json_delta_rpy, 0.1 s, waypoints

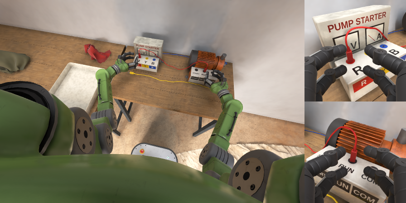R 661 -243 122, 91 38 -17, 41 -89 19, 26, tips 18 -21 147, 18 21 146, -18 21 147, -18 -21 147. L 690 274 118, 86 -48 -16, -50 -86 -13, 26, tips 18 21 147, 18 -21 146, -18 -21 146, -18 21 147. Base. Camera 100 14 760, 41 9 -91, 22 -98 0

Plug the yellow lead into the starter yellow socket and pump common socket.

{"right": {"position": {"x": -5.1, "y": -17.9, "z": 3.5}, "rotation": {"roll": -11.8, "pitch": 11.3, "yaw": 9.2}, "grip": 0.21, "thumb": {"thumb_x": 0.0, "thumb_y": -0.3, "thumb_z": 0.0}, "index": {"index_x": 0.0, "index_y": -0.7, "index_z": 0.1}, "middle": {"middle_x": 0.0, "middle_y": 0.5, "middle_z": -0.1}, "ring": {"ring_x": 0.0, "ring_y": 0.3, "ring_z": -0.3}}, "left": {"position": {"x": -11.1, "y": 3.3, "z": 3.9}, "rotation": {"roll": 14.5, "pitch": 8.9, "yaw": -16.5}, "thumb": {"thumb_x": 0.0, "thumb_y": 0.8, "thumb_z": -0.4}, "index": {"index_x": 0.0, "index_y": -0.8, "index_z": -0.3}, "middle": {"middle_x": 0.0, "middle_y": 0.8, "middle_z": 0.4}, "ring": {"ring_x": 0.0, "ring_y": 0.8, "ring_z": -0.2}}, "base": {"forward": 0.7, "left": -0.4, "turn_left": 0.0}}
